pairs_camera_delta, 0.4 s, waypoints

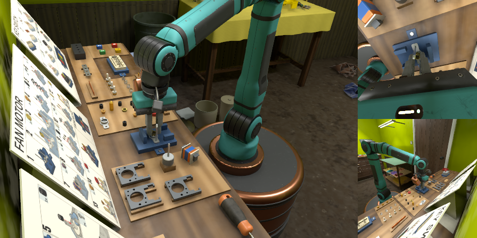R -71 30 871, -6 82 57, -93 16 -33, 16. Camera 565, 7 -82 -57

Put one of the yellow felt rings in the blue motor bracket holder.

position x=+0 y=+1 z=+1 rotation rx=-0.5 ry=+7.4 rz=+5.1 grip=-4
